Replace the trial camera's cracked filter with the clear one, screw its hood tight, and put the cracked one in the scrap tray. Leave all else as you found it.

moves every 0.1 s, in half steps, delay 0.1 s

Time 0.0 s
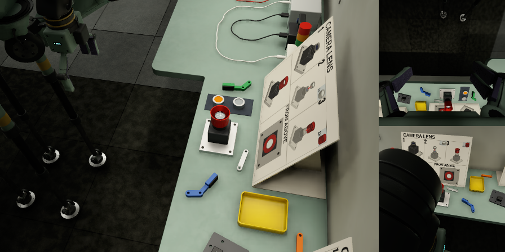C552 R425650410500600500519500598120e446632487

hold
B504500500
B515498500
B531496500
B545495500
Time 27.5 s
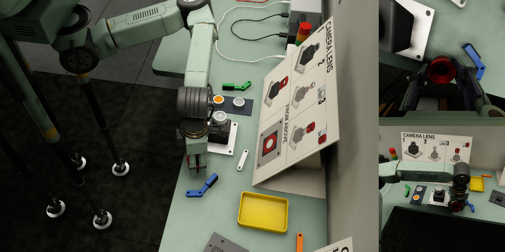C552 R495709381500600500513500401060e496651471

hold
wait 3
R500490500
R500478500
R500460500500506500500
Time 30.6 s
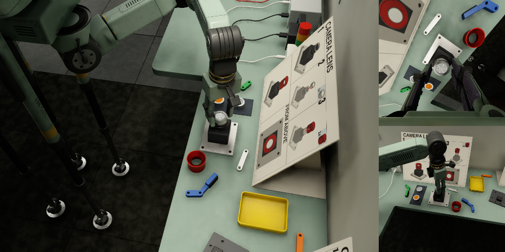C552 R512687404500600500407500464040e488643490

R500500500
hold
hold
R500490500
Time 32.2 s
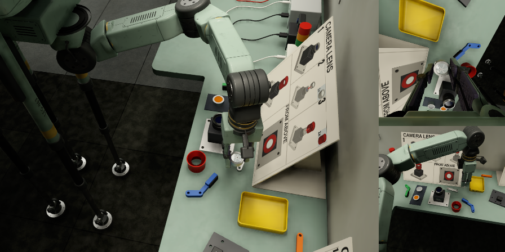C552 R523687364499600500400499496035e497644445

R551536414498522498500
R553538430498524496500
R550538446498522496500
R538530468498518496500
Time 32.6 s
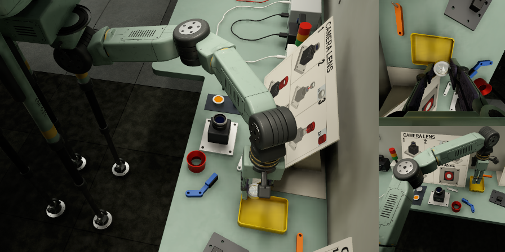C552 R534695347499600500401499513035e494649425

R524522486500514498500
R512512496500508498500
hold
hold
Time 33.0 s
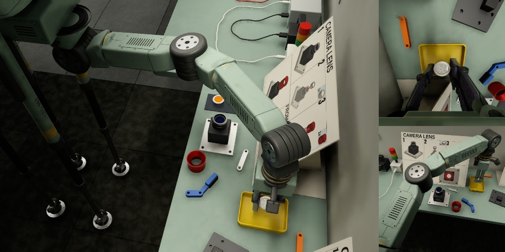C552 R538699344500600500402500521035e493651421

hold
R498514496
R496530494
R496542496
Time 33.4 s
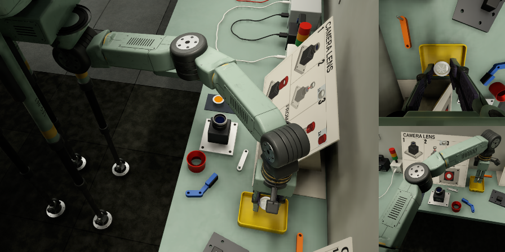C552 R538699344500600500402500521035e493651421

R498540498
R500532500
R500520500498500500515
R500508500500500500511
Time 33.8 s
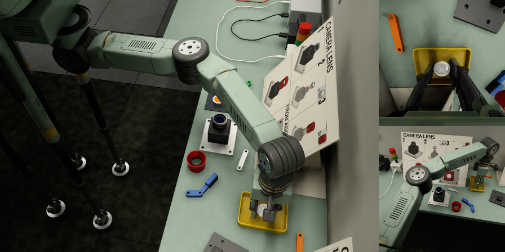C552 R537708343500600500402500521035e495656423

R500502500
hold
hold
hold
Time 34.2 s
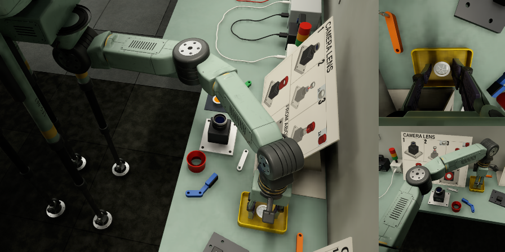C552 R537709343500600500402500521046e494656422

hold
R500488500
R498474502500498500500
R488456504500490500500
R476446512500478500508
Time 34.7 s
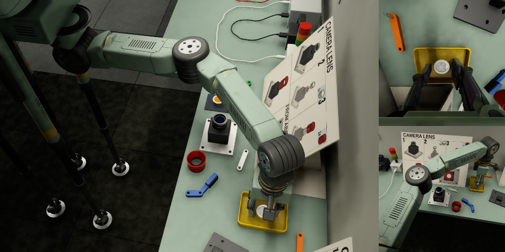C552 R537705343500600500402500520046e494655422

R458440534500466500500
R445442560500456502500
R447450580500452502500
R455456594500450502500
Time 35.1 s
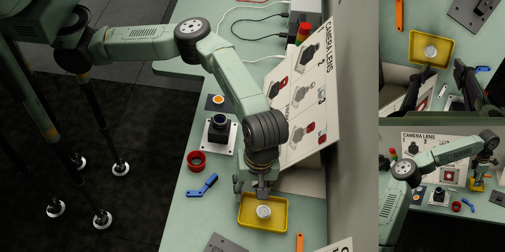C552 R526692355501600500401501489054e497646439

R469464600500450502500
R479468606500450502500e497482606
R487474610502450504500e491488604
R493478612502450504500
